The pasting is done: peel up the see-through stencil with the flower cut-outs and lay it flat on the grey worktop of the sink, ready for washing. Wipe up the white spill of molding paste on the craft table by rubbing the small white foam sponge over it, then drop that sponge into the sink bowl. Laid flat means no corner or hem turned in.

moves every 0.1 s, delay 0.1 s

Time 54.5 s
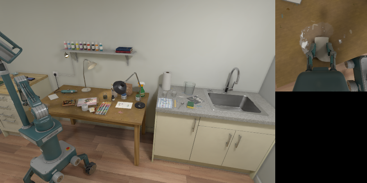C527 R204751632535568564588500453029

R475499504
R474499504
R475498505
R481498510
R486498516
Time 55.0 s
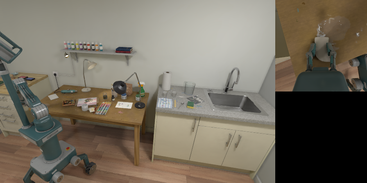C527 R189751635535569564588500453029

R493499520
R498498521501500500500
R504498520
R508498517
R513499510
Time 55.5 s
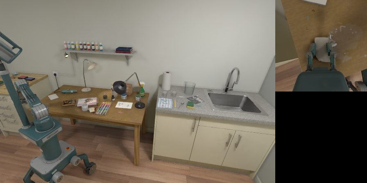C527 R188751645535568564588500453029

R518499504
R521498499
R523498498
R525498498
R526499497
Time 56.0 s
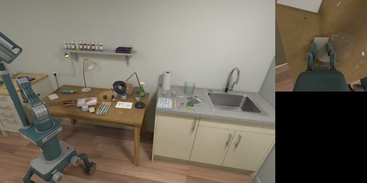C527 R198751647535568565588500453029

R527498495
R526499492
R524498488
R523498484
R520498481
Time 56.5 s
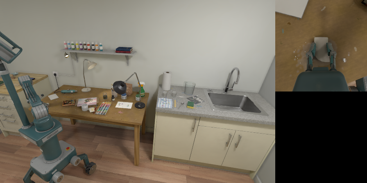C527 R213751642535568565588500453029

R517499479
R514499479
R512499479
R513498481
R516498484
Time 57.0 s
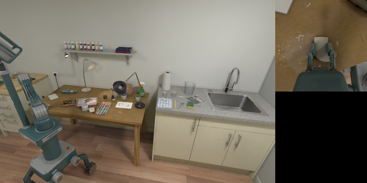C527 R220751632535568565588500453029

R518498488
R520498491
R520493493
R520486493
R522476494
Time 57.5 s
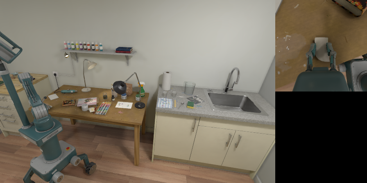C527 R231748628535568565588500453029

R524469496
R523469498
R519476500
R510486501
R504495500500500500500
